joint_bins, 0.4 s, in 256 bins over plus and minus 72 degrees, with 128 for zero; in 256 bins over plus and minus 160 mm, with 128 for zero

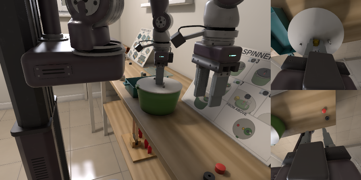R joints 30 2 37 119 0 21 -27, 292 -321 191, 1 0 -100, -4 -100 0, 45. L joints -39 25 32 108 0 16 17, 314 -20 124, 1 0 -100, -39 -92 0, 21. Torso joints 830. Base. Camera 9 -627 364, 29 87 -39, 95 -31 2

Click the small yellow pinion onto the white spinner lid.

128 128 128 128 128 128 128 123 128 125 127 130 128 131 128 1 128 128 128 128
